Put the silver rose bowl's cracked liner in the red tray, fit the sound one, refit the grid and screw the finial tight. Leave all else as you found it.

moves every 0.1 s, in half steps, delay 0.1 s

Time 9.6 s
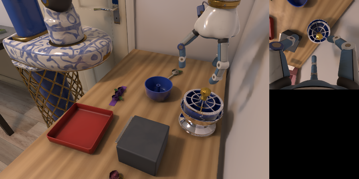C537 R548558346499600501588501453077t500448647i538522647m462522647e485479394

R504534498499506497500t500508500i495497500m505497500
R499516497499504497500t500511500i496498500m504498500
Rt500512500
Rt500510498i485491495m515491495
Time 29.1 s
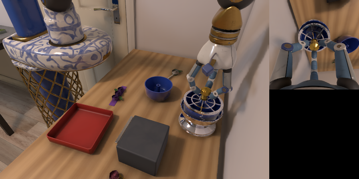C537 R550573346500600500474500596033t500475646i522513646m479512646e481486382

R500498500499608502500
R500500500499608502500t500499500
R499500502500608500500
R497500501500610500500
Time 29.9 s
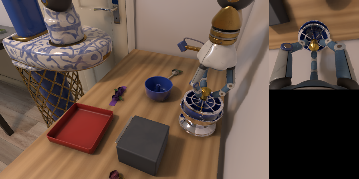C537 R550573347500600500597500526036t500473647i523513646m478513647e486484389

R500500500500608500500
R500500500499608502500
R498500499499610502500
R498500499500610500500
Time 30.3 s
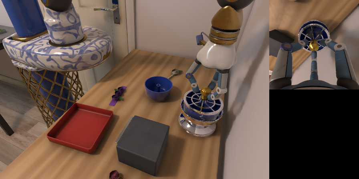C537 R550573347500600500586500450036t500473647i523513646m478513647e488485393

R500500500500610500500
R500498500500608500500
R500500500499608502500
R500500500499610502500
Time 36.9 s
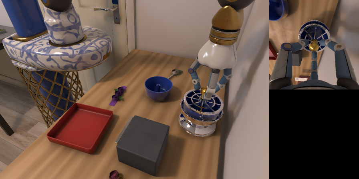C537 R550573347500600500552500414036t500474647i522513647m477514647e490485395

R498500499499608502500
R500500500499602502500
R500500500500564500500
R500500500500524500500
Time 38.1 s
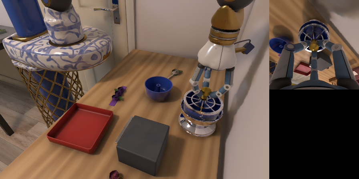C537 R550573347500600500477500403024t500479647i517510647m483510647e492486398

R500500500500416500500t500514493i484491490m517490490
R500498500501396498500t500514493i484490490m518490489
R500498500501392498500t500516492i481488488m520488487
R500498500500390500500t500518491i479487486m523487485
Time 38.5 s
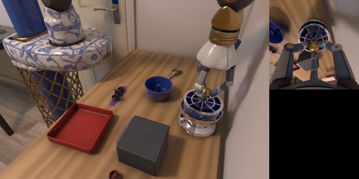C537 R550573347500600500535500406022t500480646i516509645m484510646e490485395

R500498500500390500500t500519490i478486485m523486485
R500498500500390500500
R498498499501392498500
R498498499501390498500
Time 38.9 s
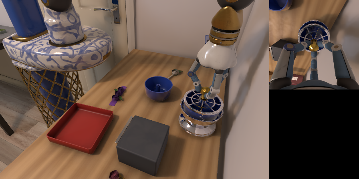C537 R550573347500600499591500459022t500480646i516509645m484509646e487484391

R500498500502390501500
R500498500500390500500
R500498500501392498500
R500498500501392498500
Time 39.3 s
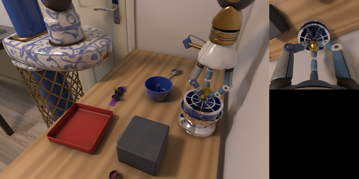C537 R550573347500600500593500537021t500480646i516509645m484509646e485485388

R500498500500392500500e493504488
R500498500500390500500
R500498500501390498500
R500498500501390498500
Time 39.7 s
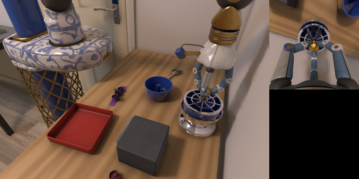C537 R550573347500600500539500592021t500481645i516509645m484509646e482485385

R502498501501392498500
R502498501500392500500
R502498501500398500500
R502498501500434500500i479485485
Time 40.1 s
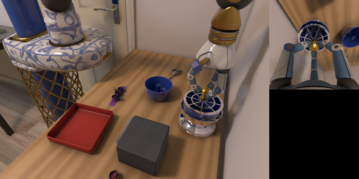C537 R550573346500600500463500593021t500481645i516509645m484510646e480487381

hold
R502498501501496498500
hold
hold
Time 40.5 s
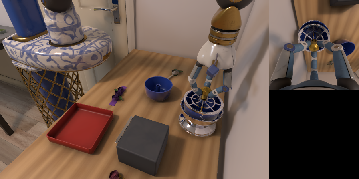C537 R550573346500600500445500583021t500481645i516509645m484510646e480487380

Rt500514493i483488490m518489489
Rt500505498i494496497m506496497
R503496502t500499500i501500500m499500500
Rt500499500i501500500m499501500
Rt500498500i501500500m499501500
Rt500498500i501500500m498501500
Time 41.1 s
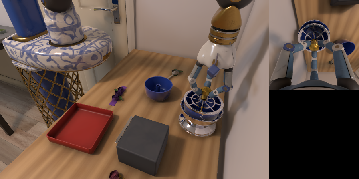C537 R550572346500600500445500584026t500479646i519511646m482511646e480487381

Rt500497500i501501499m497501500
Rt500498500i501501499
Rt500499500
hold
R498500499500508500500
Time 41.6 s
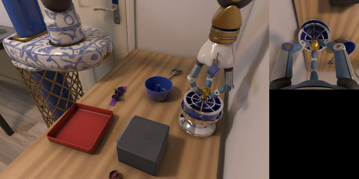C537 R550572347500600500445500584031t500476646i520512646m480512646e480487381

R498500499499544502500t500499500i501501500m499501500
R500500500499584502500i502501500m498501500
R500498500499604502500t500498501i502501501
R498498499500608500500
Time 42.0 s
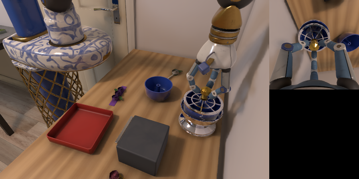C537 R550572347500600500482500598033t500475646i521512646m479512646e482486383

R498500499500610500500
R500500500500610500500
R500500500499610502500m499501501
R500500500499608502500
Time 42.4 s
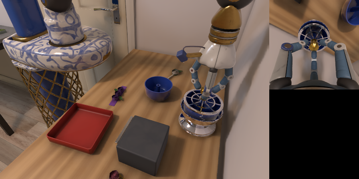C537 R550572347500600500558500581036t500474647i522513647m478513646e484485387

R500500500500608500500
R498498499500608500500
R498498499500610500500
R500500500500610500500
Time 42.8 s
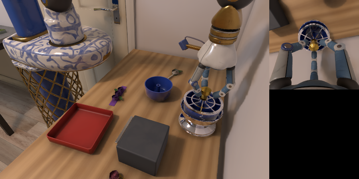C537 R550572346500600500599500517036t500474647i522513647m477514647e486484390

R500500500500610500500
R500500500499610502500
R498500499499608502500
R500500500500608500500
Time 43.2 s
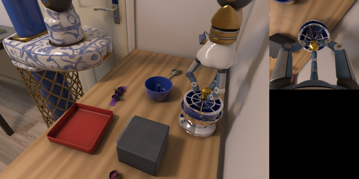C537 R550572347500600500581500441036t500474647i522513647m477514647e489485394

R500498500500608500500
R498498499500610500500
R500500500499610502500
R498500499499602502500
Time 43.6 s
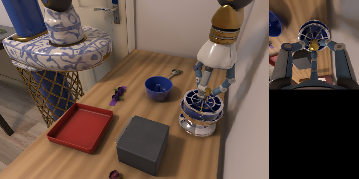C537 R550572346500600500515500401037t500474647i522513647m477514647e491485397

R500500500500566500500
hold
hold
hold
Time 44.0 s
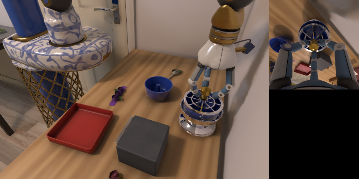C537 R550572347500600500477500403036t500474647i522513647m477514647e492486398

Rt500503500i498499500m503498500
R500502500t500509500i493496500m508495500
Rt500508500i494497500m507496500
R500500500500494500500t500507498i492495497m509495497
R500498500500456500500t500512493i485491491m515491490
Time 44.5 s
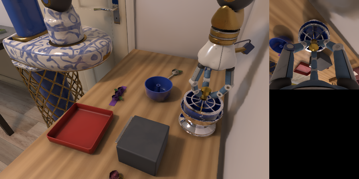C537 R550573347500600500477500403025t500480647i518510647m482511647e492486398

R498500499500416500500t500519489i477486484m524486483
R500498500500396500500t500520489i477486485m524486484
R500496500501392498500t500519490i478487486m523487485
R500496500501390498500
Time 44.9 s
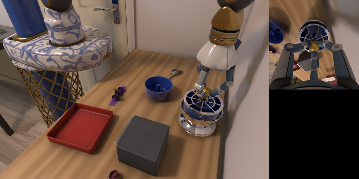C537 R550573347500600500535500406022t500481646i516509645m483509645e490485395

R498496499501390498500
R500496500500390500500
R500496500500390500500
R500496500501390498500
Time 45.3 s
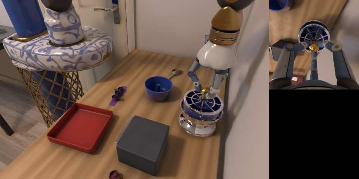C537 R550573347500600500591500459022t500481646i516509645m484509645e487485391

R500496500501390498500
R500496500501390498500
R500496500500392500500
R500496500500390500500
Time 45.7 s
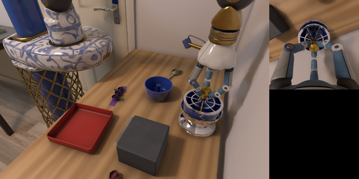C537 R550573347500600500589500546022t500481646i516510645m484509645e485485388

R500496500501392498500
R500496500501390498500
R502496501501390498500
R502496501501390498500
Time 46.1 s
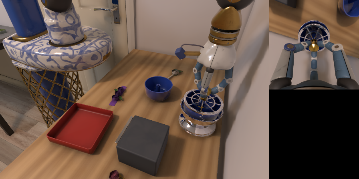C537 R550573346500600500539500592022t500481646i516510645m484510645e482486384

R502496501501392498500
R502496501500390500500i478486485m522486485
R502496501500398500500
R502496501501434498500
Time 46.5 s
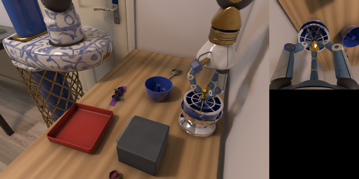C537 R550573346499600500463500593022t500481645i516510645m484510645e480487381

R502498501501474498500
hold
hold
Rt500514493i483489490m517489490
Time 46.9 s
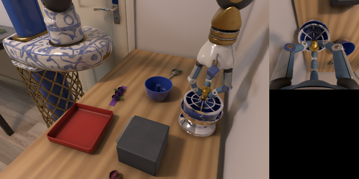C537 R550573346500600500445500583022t500481646i516510645m484510646e480487380

R502496501t500505498i494496497m506496497
Rt500499500i501500500m499500500
Rt500499500i501500500m499500500
R501496503t500498500i501500500m499500500
R501498503t500498500i501500500m498501500
Rt500497499i501501499m497502499
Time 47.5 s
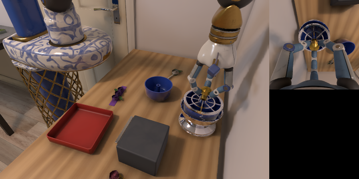C537 R550572346500600500445500584027t500478646i519511646m482511646e480487380

Rt500498500i501501499m498501500
Ri501501499
hold
R500500500500508500500t500499500m499501500
R500500500500542500500t500498500i501501501m498501500
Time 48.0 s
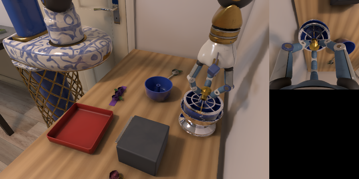C537 R550572347500600500446500584031t500476646i521512645m480512646e480487380

R500500500499580502500i502501501
R500498500499600502500t500498501m498501501
R500498500500604500500
R498500499500604500500
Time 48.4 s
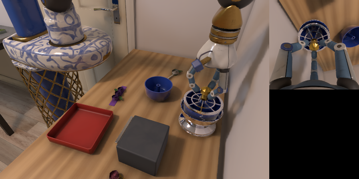C537 R550572347500600500499500600035t500474646i522513646m478513646e482486383

R497500501500606500500
R500500500499606502500
R500498500499604502500
R500500500500604500500
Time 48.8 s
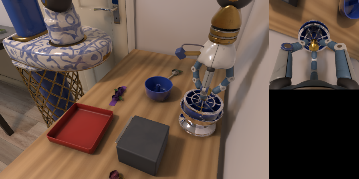C537 R550572347500600500568500573036t500474647i522513646m477514647e484485387

R500500500500604500500
R498498499500604500500
R500498500499606502500
R498500499499606502500
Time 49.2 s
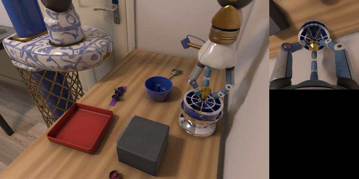C537 R550572347500600500600500506036t500474647i522513646m477514647e486484390

R500500500500604500500
R500500500500604500500
R498498499500604500500
R500500500500604500500
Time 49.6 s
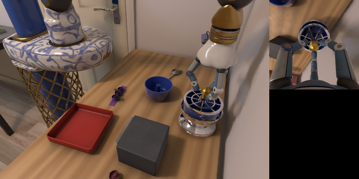C537 R550572347500600500577500436036t500474647i522513646m477514647e489485393

R500500500499604502500
R500500500499604502500
R500498500500598500500
R498498499500562500500
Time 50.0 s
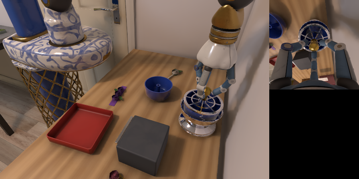C537 R550572347500600500512500401036t500474647i522513646m477514647e491485397

R498500499
R500500500500504500500
hold
hold
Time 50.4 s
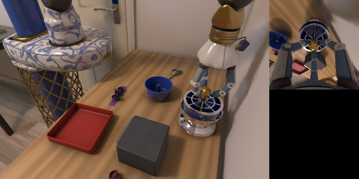C537 R550572347500600500493500400036t500474647i522513646m477514647e491485397

R500502500t500503500i499499501m503498500
Rt500509500i494496501m508495500
Rt500512500i490494501m510494500
R498500499500492500500t500503499i496498498m504497498
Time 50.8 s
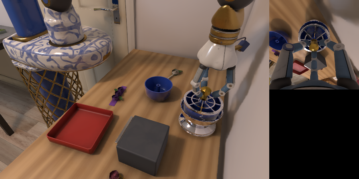C537 R550572347500600500493500400025t500480647i518510647m482511647e491486397

R498500499500458500500t500508495i489494493m511493493
R500500500500420500500t500516491i481489487m520488487
R500498500500400500500t500515493i483490491m518491490
R500496500501394498500t500516492i482489489m520490488
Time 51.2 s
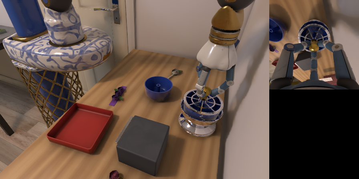C537 R550573347500600500540500408022t500481646i516510645m483509646e490485395

R500496500501396498500t500518491i480487488m522488487
R500498500501396498500t500520489i478486485m524487484
R500498500500394500500
R500496500500396500500t500519490
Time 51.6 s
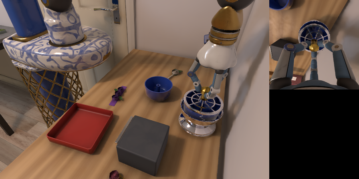C537 R550573347500600500592500461021t500481646i516509645m484509645e487485391

R500496500501396498500
R500496500501396498500
R500496500501396498500
R500496500501396498500
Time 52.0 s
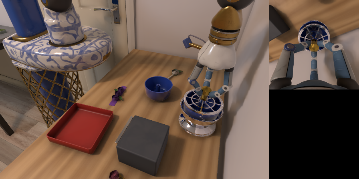C537 R550573346500600500594500535021t500481646i516509645m484509645e485485388

R500496500501396498500
R500496500500394500500
R502496501500394500500
R502496501501396498500
